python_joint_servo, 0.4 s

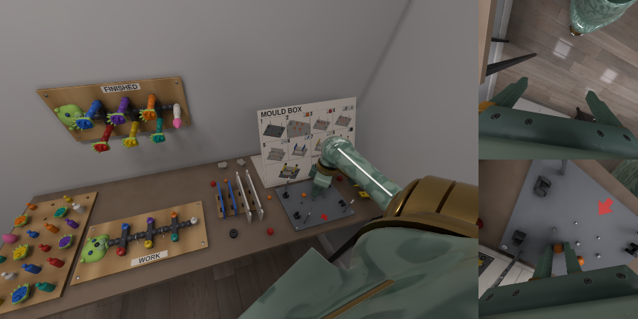R joints -16 43 27 108 91 -123 12, 286 -517 23, 0 0 -100, -42 91 0, 22. L joints 14 117 -46 135 98 -51 130, 252 436 130, 2 -2 -100, -99 13 -2, 110. Torso joints 339. Base. Head -36 44. Camera 132 -48 579, 58 -42 -70, -59 -81 0
right.servo_j([-0.274, 0.754, 0.469, 1.880, 1.586, -2.144, 0.204])
right.gripper.move(0.022)
left.servo_j([0.251, 2.049, -0.811, 2.362, 1.714, -0.886, 2.261])
left.gripper.move(0.110)
torso.move(0.339)
base.move(0.000, 0.000, 0.000)
head.move(-0.625, 0.772)

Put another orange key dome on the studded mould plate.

right.servo_j([-0.304, 0.843, 0.455, 1.980, 1.703, -2.184, 0.365])
left.servo_j([0.250, 2.048, -0.810, 2.360, 1.714, -0.886, 2.260])
